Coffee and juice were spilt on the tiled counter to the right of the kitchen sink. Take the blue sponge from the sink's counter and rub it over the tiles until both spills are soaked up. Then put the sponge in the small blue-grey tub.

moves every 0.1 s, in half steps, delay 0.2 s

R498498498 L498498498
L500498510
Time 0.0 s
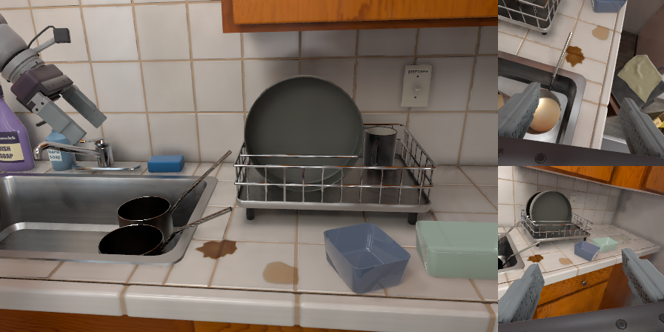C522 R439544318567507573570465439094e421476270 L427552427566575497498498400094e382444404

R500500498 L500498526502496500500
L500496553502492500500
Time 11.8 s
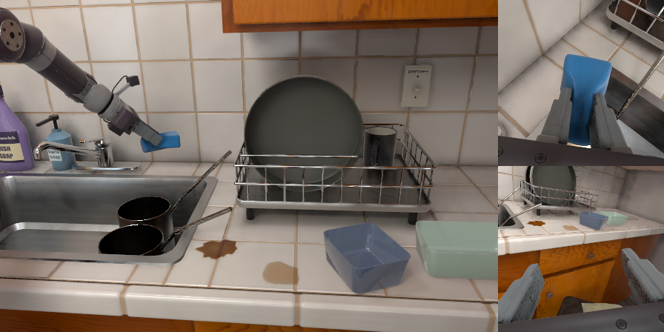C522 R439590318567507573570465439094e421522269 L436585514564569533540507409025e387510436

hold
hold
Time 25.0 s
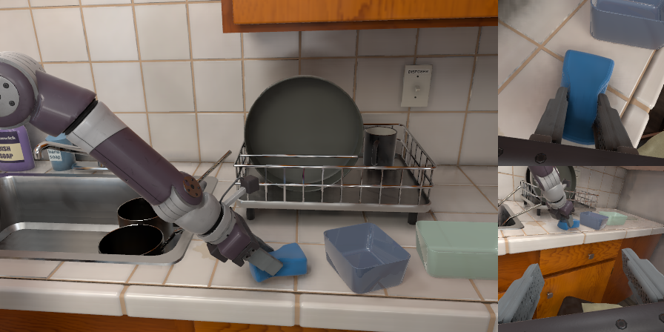C522 R439590318567507574571465439094e421522270 L505612408564572527531507405033e419523384

L521410503
L537414502500498500500
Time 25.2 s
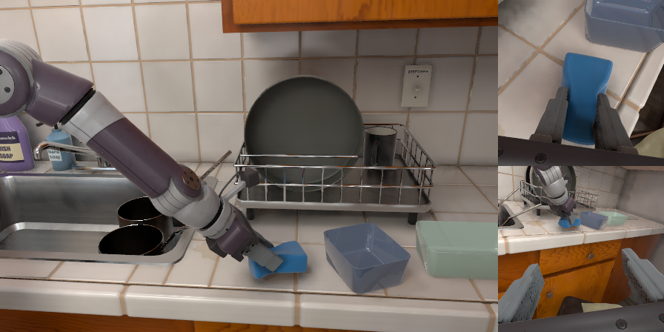C522 R439590318567507574571465439094e421522269 L507605408563573527532507405033e420516384

L559436503500498500500
L576464504500498498500
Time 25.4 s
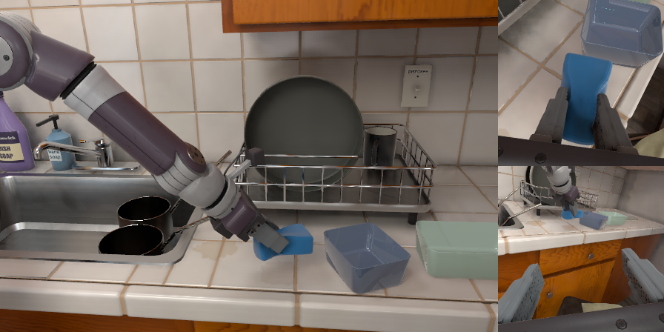C522 R439590318568507573570465438094e421522269 L511595408563573527532507406033e423508384

L585482502501498496500
L588490504501498496500
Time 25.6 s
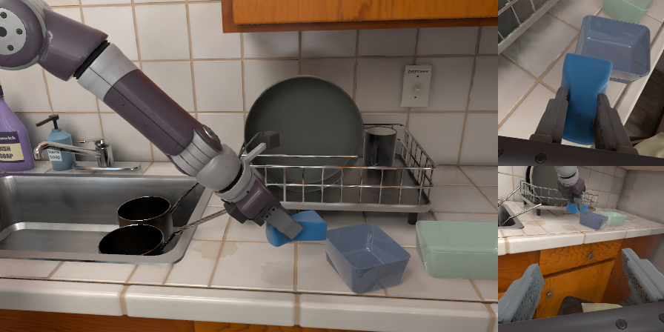C522 R439590317568507573570465438094e421522269 L518592408562573528533507406033e430506384

L588492504501498496500
L584490505501498496500
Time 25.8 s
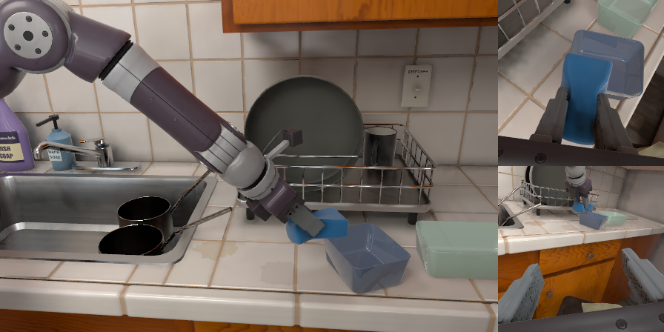C522 R439590318568507573570465438094e421522270 L528592408562573528534507406033e437509384

L582490505501498496500
L563492504
